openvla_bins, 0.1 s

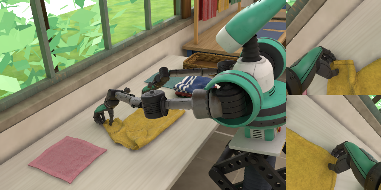R 36 47 1827, 7 89 45, -78 -23 59, 30, tips 15 24 124, 21 69 125, 4 70 125, -12 70 121, -27 72 109. L -187 140 1674, 7 89 46, 77 24 -58, 34, tips 15 -22 124, 21 -71 126, 4 -71 126, -13 -72 122, -28 -74 109. Base. Camera 880, -7 -89 -45

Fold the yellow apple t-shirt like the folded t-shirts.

128 128 128 128 128 128 77 128 129 128 128 127 128 128 128 128 128 127 128 128 127 128 128 128 128 128 128 128 90 128 127 128 128 129 128 128 129 128 128 130 128 128 129 128 128 128 128
